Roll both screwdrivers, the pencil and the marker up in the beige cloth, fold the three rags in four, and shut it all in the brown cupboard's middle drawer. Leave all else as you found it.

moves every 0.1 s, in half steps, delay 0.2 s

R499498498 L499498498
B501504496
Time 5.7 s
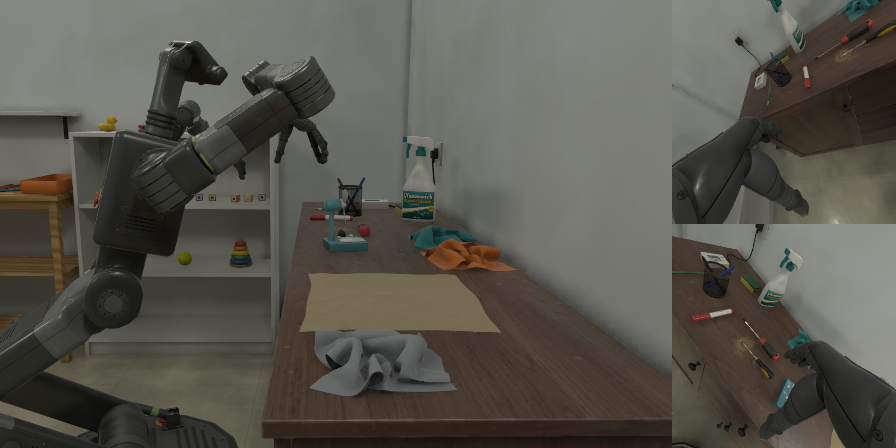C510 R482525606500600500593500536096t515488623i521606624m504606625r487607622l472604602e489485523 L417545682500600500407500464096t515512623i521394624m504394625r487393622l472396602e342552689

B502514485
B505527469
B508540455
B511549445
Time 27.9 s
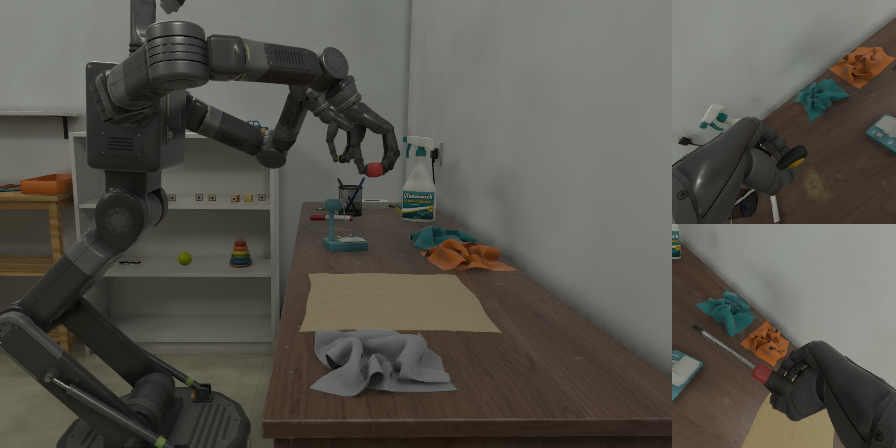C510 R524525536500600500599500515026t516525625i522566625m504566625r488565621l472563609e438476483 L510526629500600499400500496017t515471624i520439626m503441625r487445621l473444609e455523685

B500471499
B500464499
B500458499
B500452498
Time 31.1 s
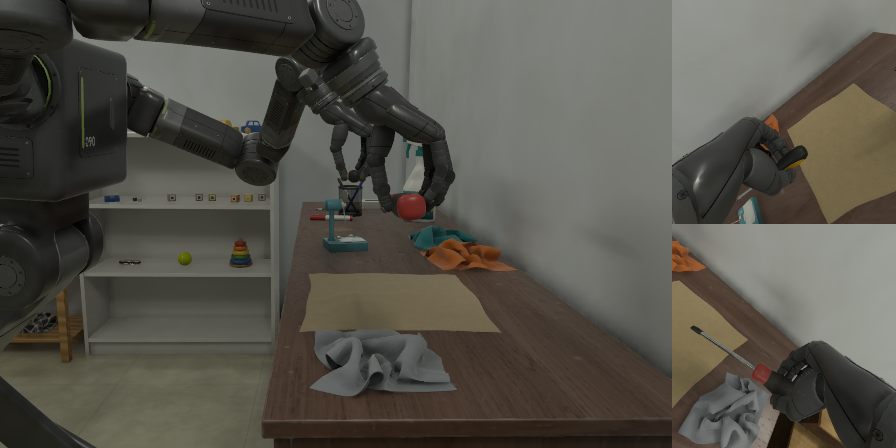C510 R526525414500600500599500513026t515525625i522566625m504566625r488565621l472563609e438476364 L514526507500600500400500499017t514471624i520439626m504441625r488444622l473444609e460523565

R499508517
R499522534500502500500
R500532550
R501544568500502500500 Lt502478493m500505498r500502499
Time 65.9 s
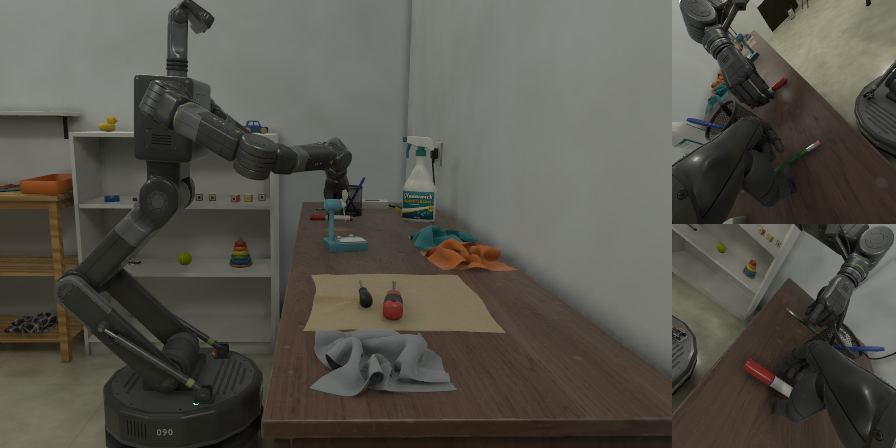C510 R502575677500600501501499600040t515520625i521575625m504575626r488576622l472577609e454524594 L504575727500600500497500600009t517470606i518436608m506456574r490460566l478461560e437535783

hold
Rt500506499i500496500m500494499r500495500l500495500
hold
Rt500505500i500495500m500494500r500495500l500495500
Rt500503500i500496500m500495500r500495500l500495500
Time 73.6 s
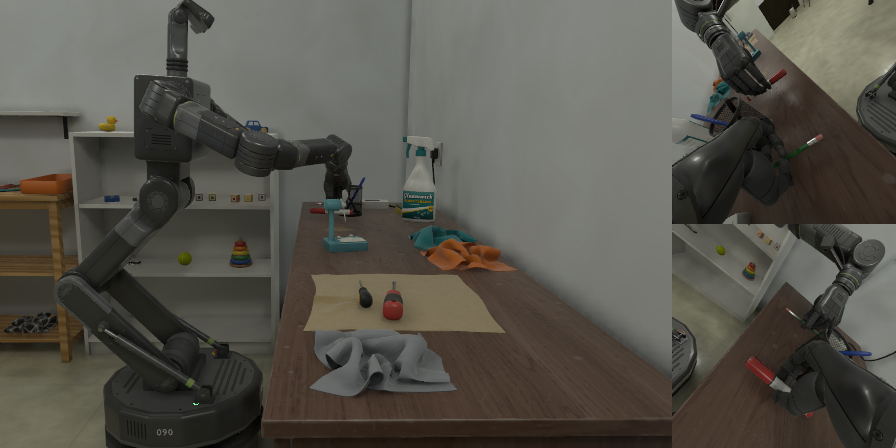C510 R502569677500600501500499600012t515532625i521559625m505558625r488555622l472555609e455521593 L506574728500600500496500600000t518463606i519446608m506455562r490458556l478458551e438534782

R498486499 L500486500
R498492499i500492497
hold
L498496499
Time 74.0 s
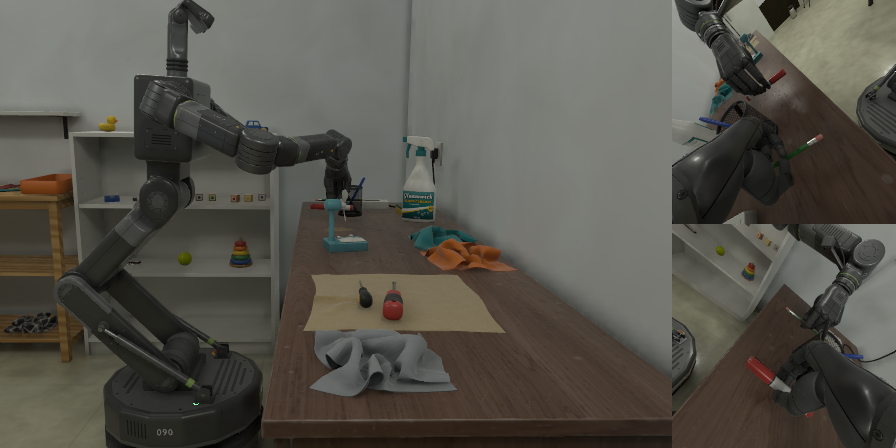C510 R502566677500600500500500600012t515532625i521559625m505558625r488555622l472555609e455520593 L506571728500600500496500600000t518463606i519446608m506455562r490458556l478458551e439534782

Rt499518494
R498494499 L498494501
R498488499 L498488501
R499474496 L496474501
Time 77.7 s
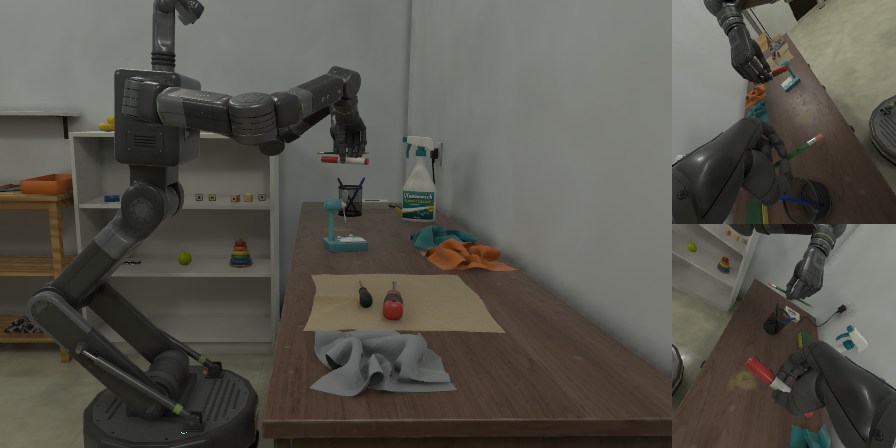C510 R511526621499600500523501597012t515532625i521559625m505558625r488555622l472555609e460500539 L508528687499600500480500598000t518463606i520446608m506455562r490457556l478458551e446517738

B500431501
B501429501
B501428501
B501427501
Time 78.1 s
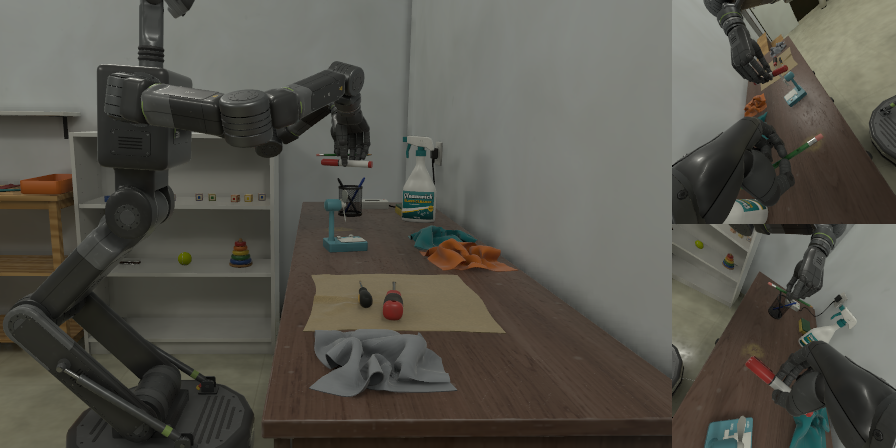C510 R512526593500600500522500597012t515532625i521559625m505558625r488555622l472555609e461500510 L508528659500600500479500598000t518463606i520446608m506455562r490457556l478458551e447517709

B500427501
B500427500
B500427500
B500429501
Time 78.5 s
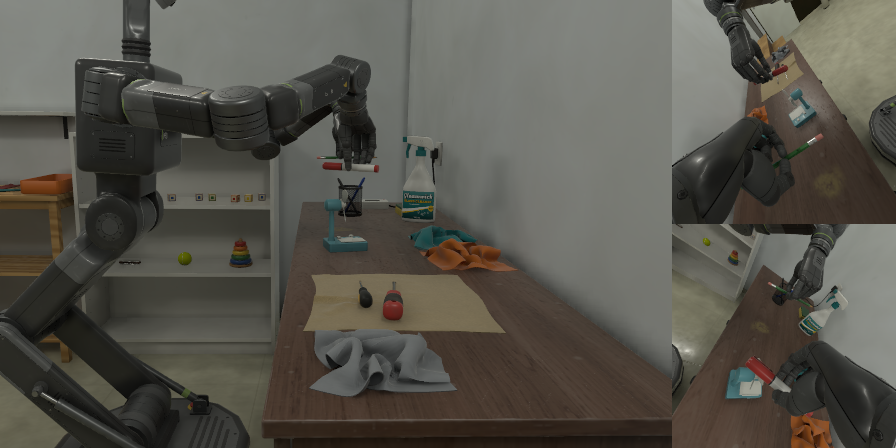C510 R514526562500600500522500598012t515532625i521559625m505558625r488555622l472555609e463500479 L510528628500600500479500598000t518463606i520446608m506455562r490457556l478458551e448517678

B500430501
B501431501
B501434501
B500437501
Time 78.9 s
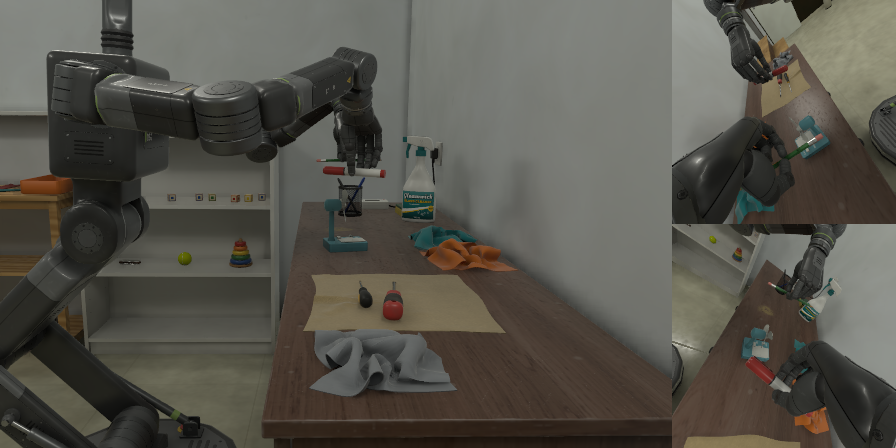C510 R515526528500600500522500598012t515532625i521559625m505558625r488555622l472555609e464500449 L511528594500600500479500598000t518463606i520446608m506455562r490457556l478458551e449517648

B500440500
B500443500
B500447500
B500451501
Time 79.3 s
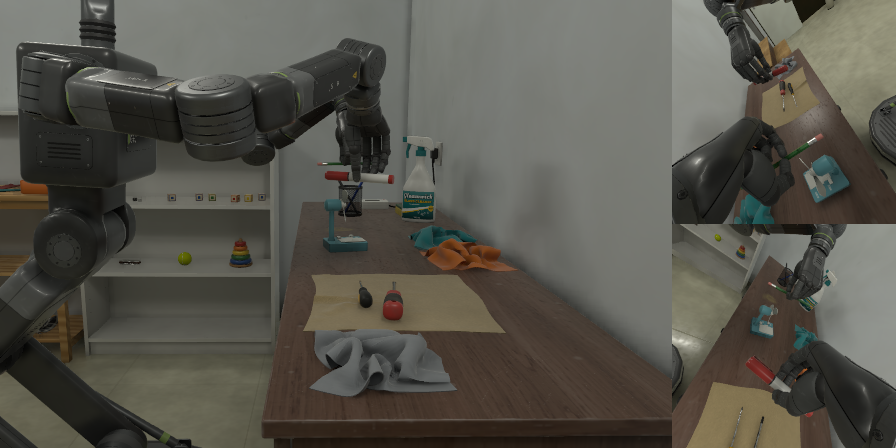C510 R516526503500600500522500598012t515532625i521559625m505558625r488555622l472555609e465500423 L512528568500600500479500598000t518463606i520446608m506455562r490457556l478458551e450517623

B501456501
Rt500518494m500494497 B501461501
B500466500
B500472500
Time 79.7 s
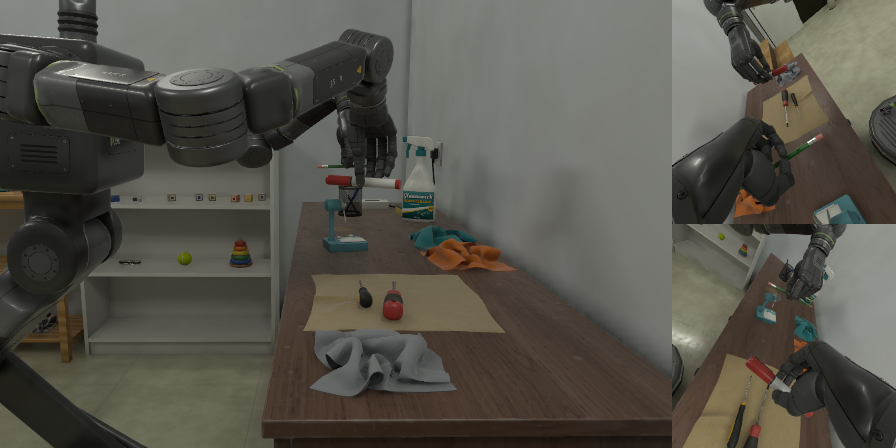C510 R517526485500600500522500598012t515532625i521559625m505558625r488555622l472555609e466500404 L512528551500600500479500598000t518463606i520446608m506455562r490457556l478458551e451517604

B500477500
B500482500
B500488500
B500494500
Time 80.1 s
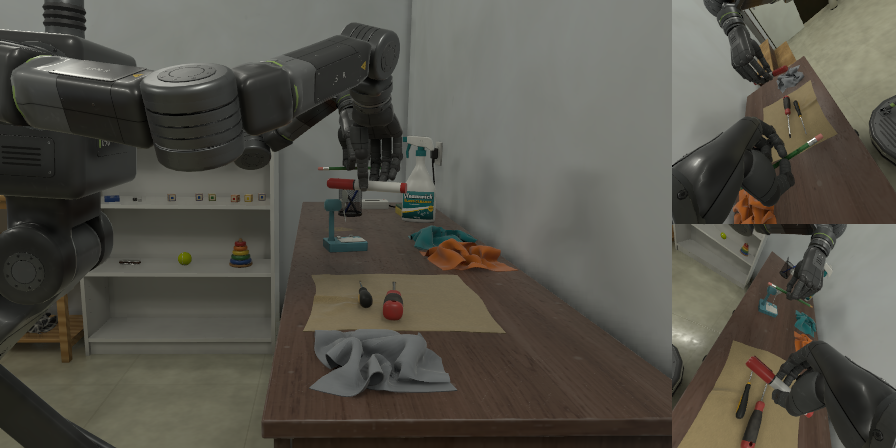C510 R517526473500600500522500598012t515532625i521560625m504558625r488555622l472555609e467500394 L513528539500600500479500598000t518463606i520446608m506455562r490457556l478458551e451517593

hold
hold
hold
hold
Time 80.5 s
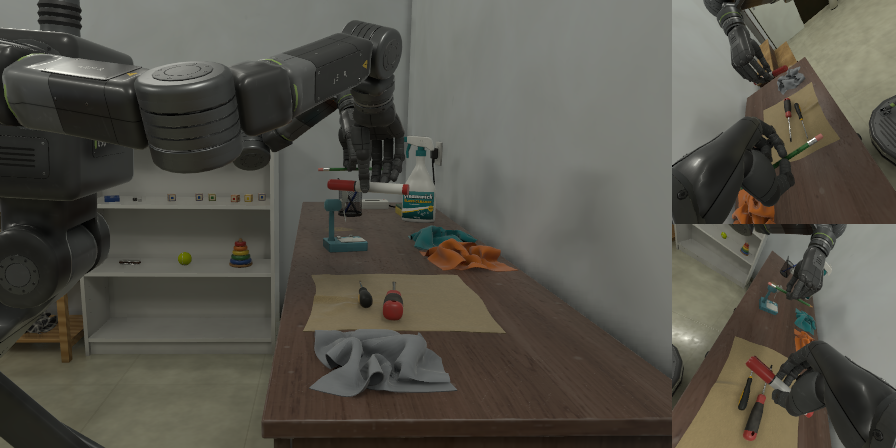C510 R517526472500600500522500598012t515532625i521560625m504558625r488555622l472555609e467500392 L513528538500600500479500598000t518463606i520446608m506455562r490457556l478458551e451517592

hold
R498500499500504500500 L499498498500496500500
R499504502500508500500 L500498500500492500500
R500510506500514500500 L499498502500486500500
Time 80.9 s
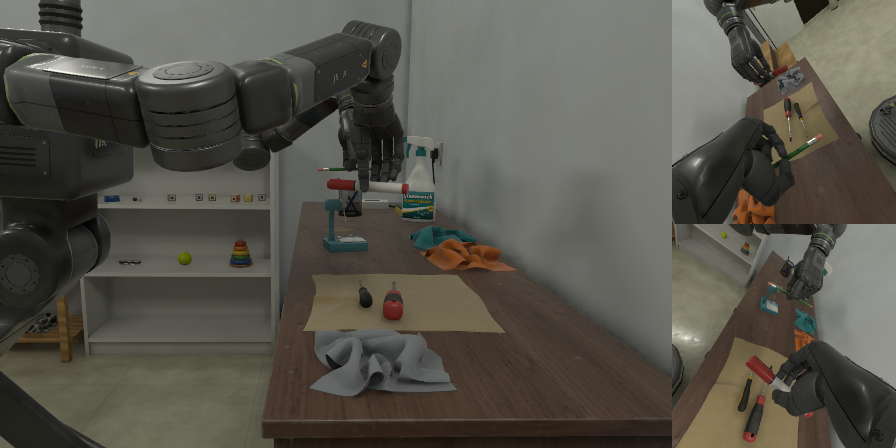C510 R517526472500600500522500597012t515532625i521560625m504558625r488555622l472555609e467500392 L513528538500600500478500598000t518463606i520446608m506455562r490457556l478458551e451517592

R501516510500522500500 L501496502500480500500
R501522512500528500500 L502498501500472500500
R502524514499532498500 L502498501500468500500
R504526513501534498500 L502498501500466500500
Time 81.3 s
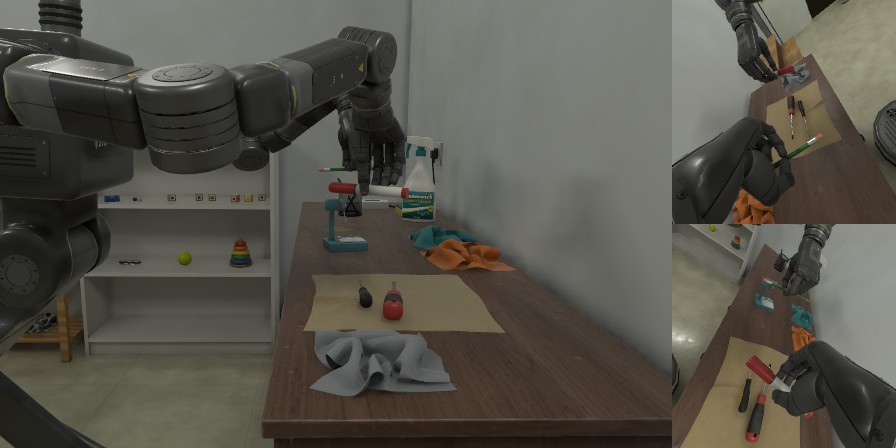C510 R518529474499600500535501594012t515532625i521560625m504558625r488555622l472555609e466502392 L514528538499600500466500594000t518463606i520446608m506455562r490457556l478458551e450518593

R504526513502534499500 L502498501499466498500
R504526513500534500500 L502498501499466498500
R502526516500534500500 L502498501502466499500
R502526516499536498500 L504498501500466500500
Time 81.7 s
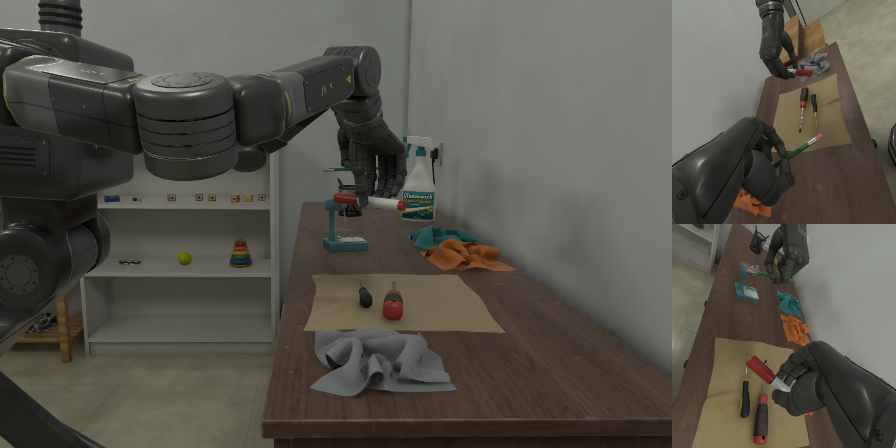C510 R519535477499600500555500584012t515532625i521560625m504558625r488555622l472555609e466504392 L515528539500600500445500584000t518463606i520446608m506455562r490457556l478458551e447519596

R504526513502536499500 L504498501500466500500
R504526513500534500500 L502498501500466500500
R504528513500534500500 L502496501502466499500
R502526516499534498500e507508519 L502498501502466499500
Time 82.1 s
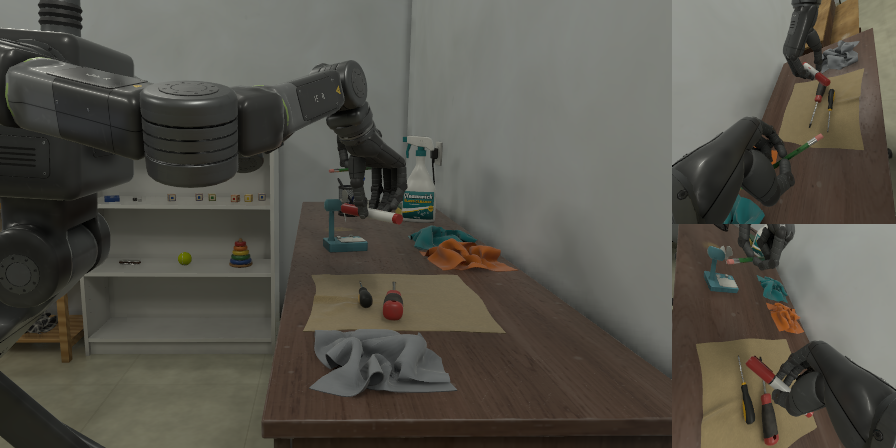C510 R520539479500600500571500570012t515532625i521560625m504558625r488555622l472555609e467506394 L516528539500600500430500571000t518463606i520446608m506455562r490457556l478458551e446519596

R502526514499536498500e508508521 L502496501499468498500
R504524513500536500500e509510524 L502498501499466498500
R502526514500534500500e510514528 L502498501500466500500
R504526513500534500500 L504498501500466500500
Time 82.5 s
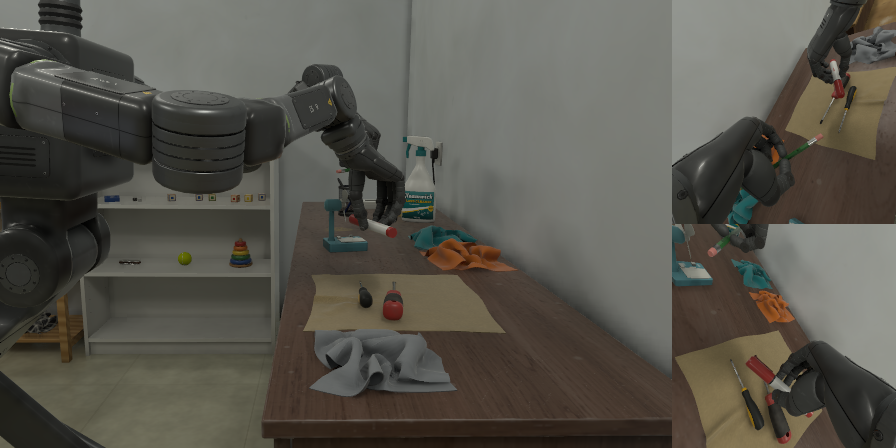C510 R521546483500600500587500549012t515532625i521560625m504558625r488555622l472555609e468508398 L517528540500600500414500551000t518463606i520446608m506455562r490457556l478458551e446519597

R502528514500534500500 L504496499500466500500
R504532515500534500500 L504496499502466499500
R506540519499534498500 L502498499502468499500
R509556524499532498500 L502498499500468500500
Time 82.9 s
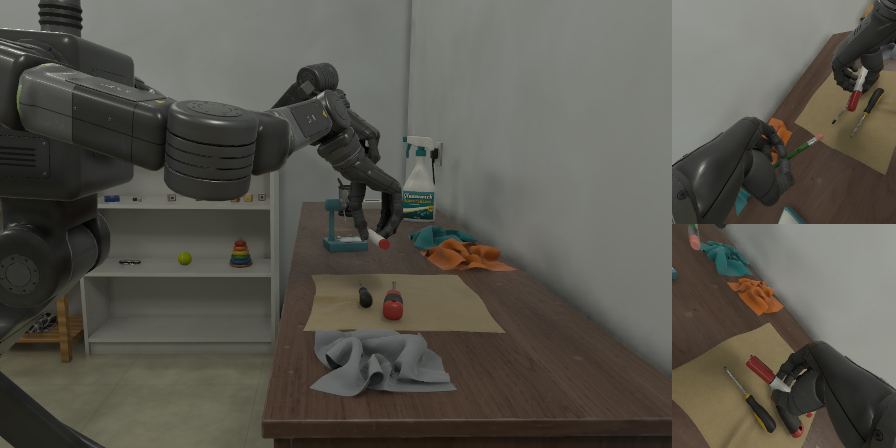C510 R522551485500600500595500531012t515532625i521560625m504558625r488555622l472555609e470511404 L518528540500600499406500533000t518463606i520446608m506455562r490457556l478458551e447519595

R508572527500528500500 L502498499500468500500
R507576523500520500500 L504498499500470500500
R504572515500512500500e496532530 L504498499502476499500
R502554506e494520516 L501498498502482499500
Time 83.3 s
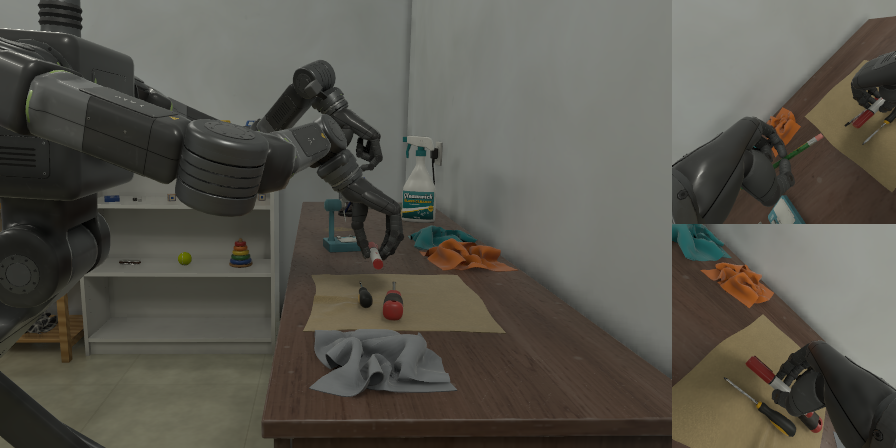C510 R524564491500600500599500510012t515532625i521560625m504558625r488555622l472555609e470518414 L519528540500600500400500509000t518463606i520446608m506455562r490457556l478458551e449520593

R500534500e496512507 L499496498
R498514499 L499496498500494500500
L499498498500498500500
hold
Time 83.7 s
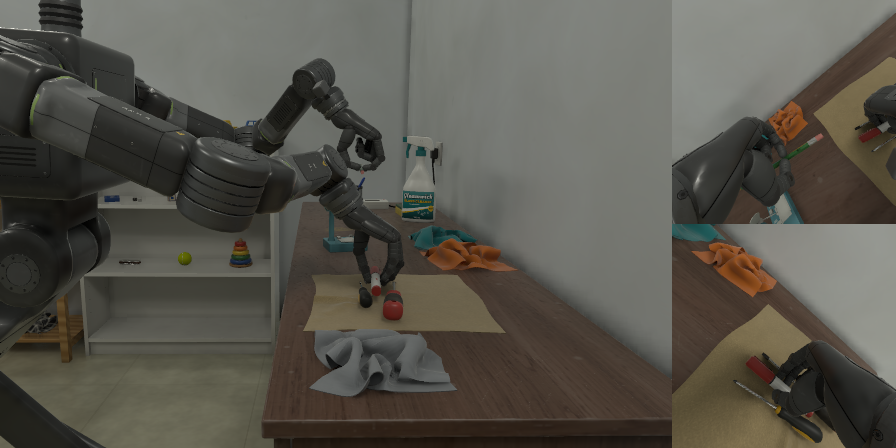C510 R524573492500600500600500508012t515532625i521560625m504558625r488555622l472555609e470521416 L519528540500600500400500501000t518463606i520446608m506455562r490457556l478458551e450519592

hold
R499498498
hold
R499500498502502499500
R498502499t498518494r500497498
R498504499
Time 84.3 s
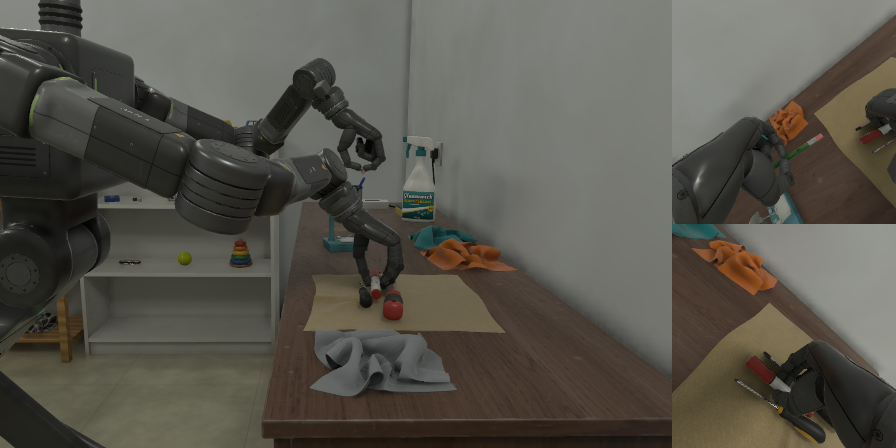C510 R524573492500600500600500508012t515532625i521560625m504558625r488555622l472555609e469522416 L519528540500600500400500500000t518463606i520446608m506455562r490457556l478458551e450519592

hold
R498500499
hold
hold
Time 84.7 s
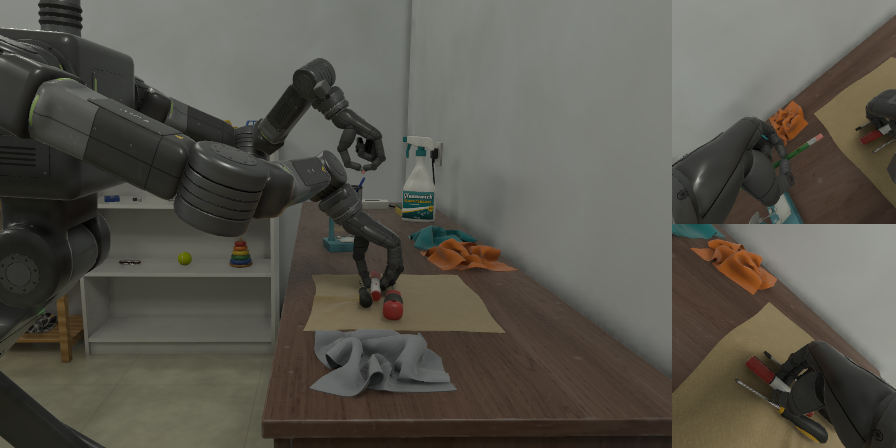C510 R524574492500600501600500507012t515532625i521559625m504558625r487555621l472555609e469522416 L519528540500600500400500500000t518463606i520446608m506455562r490457556l478458551e450519592

Rt499509497i500496499m500497499r500499500
Rt501500500i500499500m500499500r500499500
Rt500499500i500501500m500501500r500501500l500501500
Rt500499500i500502500m500502500r500502500l500502500
Rt499499500i500503500m500503500r500503500l500503500
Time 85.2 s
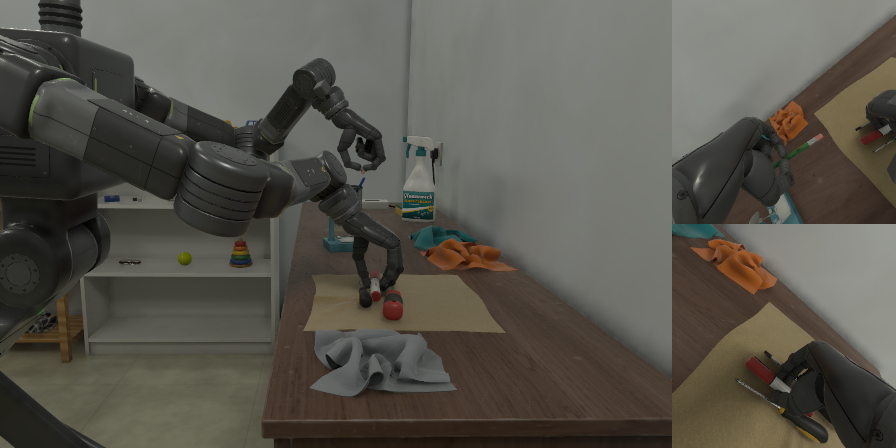C510 R524574492500600501600500507014t516530625i521560626m504558626r487555621l472556609e469522416 L519528540500600500400500500000t518463606i520446608m506455562r490457556l478458551e450519592

Rt500498500i500503500m500503500r500503500l500504500
Rt500495500i500506500m500508500r500509500l500507500
Rr500510500l500511500
Rt500498500l500510500
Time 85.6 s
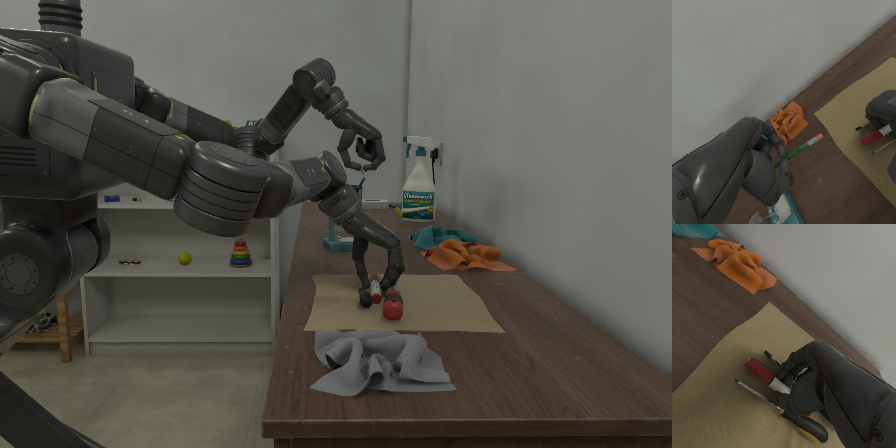C510 R524574492500600501600500507019t515528625i521563625m504561625r487559621l472559609e469522416 L519528540500600500400500500000t518463606i520446608m506455562r490457556l478458551e450519592

hold
hold
hold
hold
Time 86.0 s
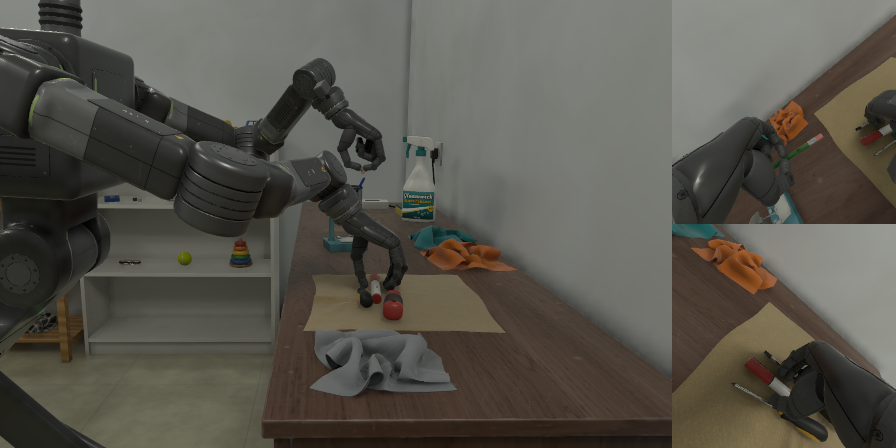C510 R524574492500600501600500507027t515525625i521568625m504568626r487568621l472570609e469522416 L519528540500600500400500500000t518463606i520446608m506455562r490457556l478458551e450519592

hold
R498488499 L496500495
R497476497 L497502490
R499454496 L498508480
R498436492498502501500 L498514471
R494426481 L499522459
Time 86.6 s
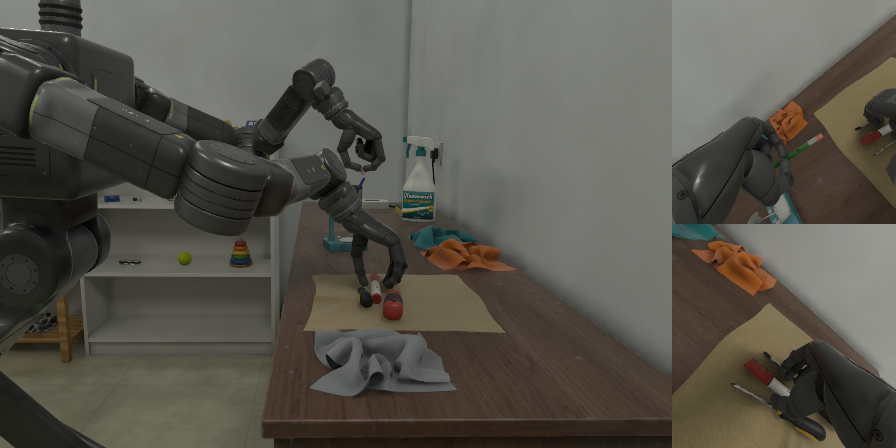C510 R524570492500600501600500507027t515525625i521568625m504568626r487568621l472570609e470521415 L519529539500600500400500500000t518463606i520446608m506455562r490457556l478458551e450520591

R488432464 L498528449
R480450439e493474440 L498534436
R472466418e481480420 L500536427
R471476404e470484409 L500540421
